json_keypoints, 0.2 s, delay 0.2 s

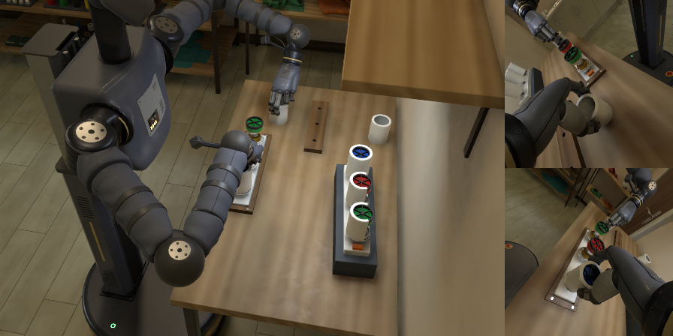R 348 -13 100, 0 1 -100, 0 100 1, 50, tips 16 15 125, 23 80 126, 5 79 125, -10 43 56, -22 42 51. L 391 342 56, 0 -2 -100, 18 98 -2, 52, tips 15 -13 124, 24 -81 125, 6 -80 125, -10 -41 57, -22 -41 51. Base. Camera 572 -934 1075, -14 69 -71, 98 21 0
{"right": {"points": [348.3, -14.6, 219.9, 348.0, -48.3, 99.5, 347.9, 21.6, 100.2], "thumb": [15.8, 14.9, 124.6], "index": [22.8, 80.3, 125.5], "middle": [5.3, 79.4, 125.3], "ring": [-9.9, 42.7, 56.2], "little": [-21.8, 41.9, 51.4]}, "left": {"points": [391.5, 344.1, 176.3, 397.3, 377.3, 55.6, 384.6, 306.1, 57.0], "thumb": [14.7, -13.3, 124.2], "index": [24.1, -80.9, 125.3], "middle": [6.3, -80.3, 125.2], "ring": [-10.0, -41.5, 56.6], "little": [-21.7, -41.4, 51.4]}, "base": [0.0, 0.0, 0.000]}

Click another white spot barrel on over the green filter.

{"right": {"points": [347.8, -14.9, 198.1, 347.3, -41.7, 77.9, 347.3, 14.0, 78.3], "thumb": [16.4, 36.8, 120.4], "index": [22.4, 67.5, 124.3], "middle": [6.6, 68.7, 123.7], "ring": [-10.9, 43.9, 54.8], "little": [-21.5, 42.2, 50.6]}, "left": {"points": [391.6, 344.1, 176.2, 395.9, 369.9, 55.7, 385.9, 313.6, 56.9], "thumb": [15.4, -27.8, 122.2], "index": [23.4, -73.3, 124.6], "middle": [6.1, -72.5, 123.2], "ring": [-10.0, -43.5, 55.6], "little": [-21.4, -41.6, 51.1]}, "base": [-0.1, 0.0, 0.000]}
